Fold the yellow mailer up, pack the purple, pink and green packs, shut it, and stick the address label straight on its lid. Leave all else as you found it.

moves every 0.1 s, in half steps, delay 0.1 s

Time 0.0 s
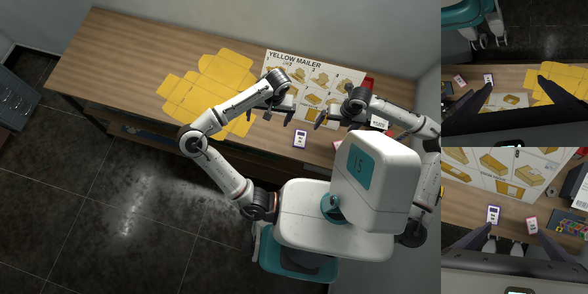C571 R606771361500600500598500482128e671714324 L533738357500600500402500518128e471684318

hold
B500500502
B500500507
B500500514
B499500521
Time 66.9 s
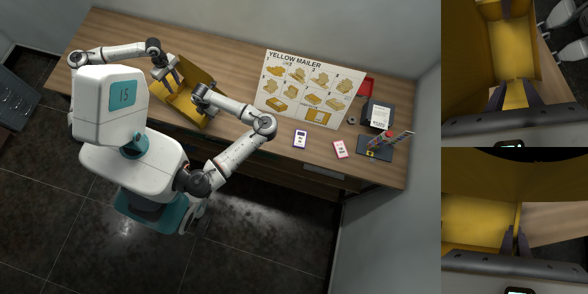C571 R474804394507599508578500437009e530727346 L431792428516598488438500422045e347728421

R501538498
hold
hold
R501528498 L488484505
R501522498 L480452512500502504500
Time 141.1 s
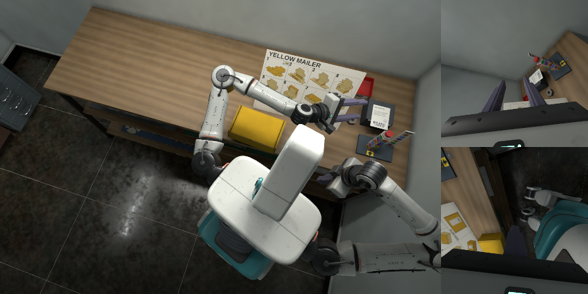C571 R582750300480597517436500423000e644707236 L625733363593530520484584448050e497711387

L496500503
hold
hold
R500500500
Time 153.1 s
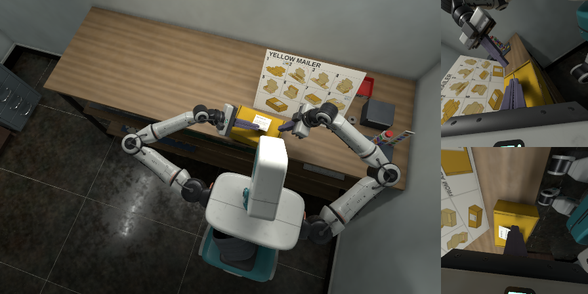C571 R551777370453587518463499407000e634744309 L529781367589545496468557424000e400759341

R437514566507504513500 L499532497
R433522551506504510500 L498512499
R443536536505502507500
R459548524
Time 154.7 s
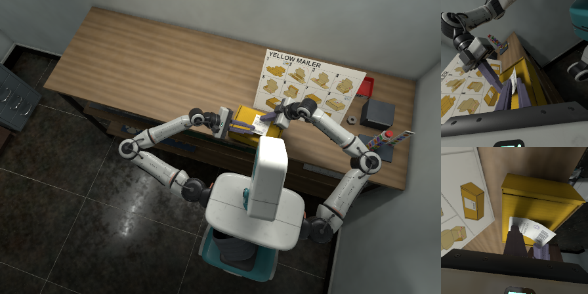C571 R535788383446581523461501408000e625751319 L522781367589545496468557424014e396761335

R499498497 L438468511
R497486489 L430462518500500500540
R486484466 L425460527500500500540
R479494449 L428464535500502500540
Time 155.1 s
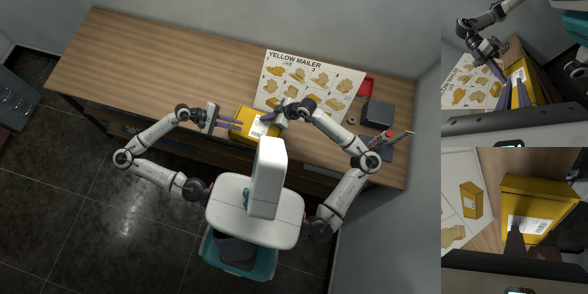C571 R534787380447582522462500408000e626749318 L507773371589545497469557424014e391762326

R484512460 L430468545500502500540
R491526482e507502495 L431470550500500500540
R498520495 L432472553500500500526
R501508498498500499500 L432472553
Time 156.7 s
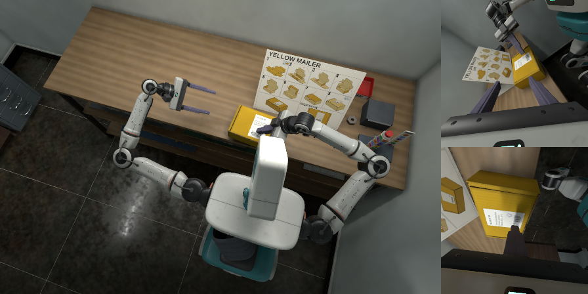C571 R533779365447582523461500408008e630744312 L479761390590544496468557425080e393760329

R576448483500500500540
R580456480500500500540
R583462480498500499532e537496449
R584462480
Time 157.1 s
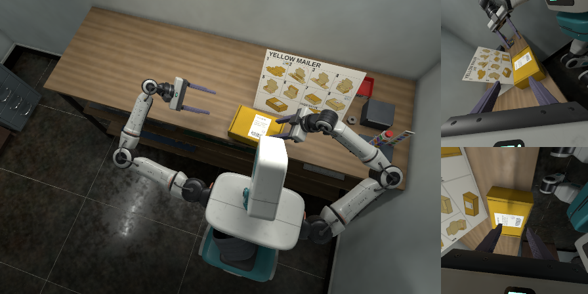C571 R550768361447582523461500408080e639743302 L479761391590544496468557425080e393760329

R584460480
R577464481
R547478488
R515494497
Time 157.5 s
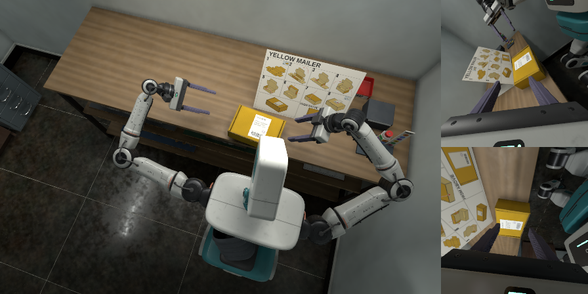C571 R565761357447582523461500408080e644743293 L479761390589544496468557425080e393760329

hold
hold
R500500500500500500500
hold
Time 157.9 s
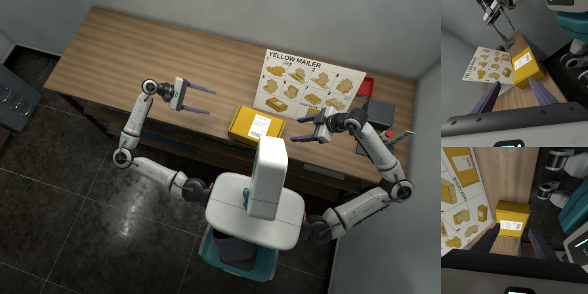C571 R565761357447582522461500408080e644743293 L479761390589544496468557425080e393760329

hold
hold
hold
hold
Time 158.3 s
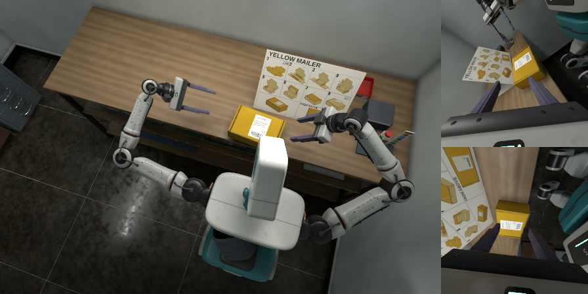C571 R565761357447582522461500408080e644743293 L479761390589544496468557425080e393760329

hold
hold
hold
hold
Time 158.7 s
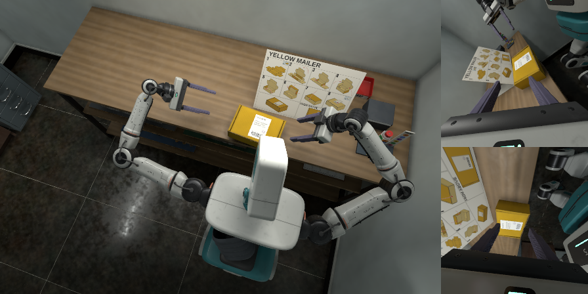C571 R565761357447582522461500408080e644743293 L479761390589544496468557425080e393760329

done
